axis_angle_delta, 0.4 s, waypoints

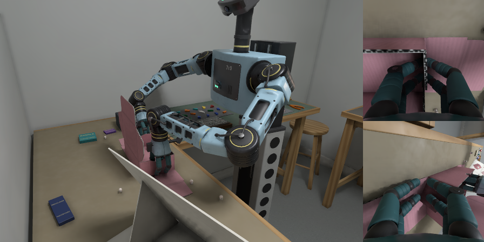R 409 -162 29, -7 71 -71, -7 70 71, 12, tips 19 -14 131, 19 14 131, -19 13 131, -19 -14 131. L 434 93 17, 0 0 -100, -7 100 0, 0, tips 19 9 130, 19 -4 129, -19 -6 130, -19 7 130. Base. Camera 658 822 521, -36 -86 -37, -92 39 1

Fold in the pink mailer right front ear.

right position: 3.0 5.8 0.0; rotation: -0.30 -0.59 -0.75 0.4; gripper: 1.2; index: 0.0 0.0 0.0; middle: 0.0 0.3 0.0; ring: 0.0 0.0 0.0
left position: 0.0 0.0 -1.0; rotation: -0.25 0.97 0.00 0.4; thumb: 0.0 -0.9 -0.4; index: 0.0 1.2 -0.6; middle: 0.1 1.5 -0.7; ring: 0.0 -1.6 -0.8
base: 0.0 0.0 0.0
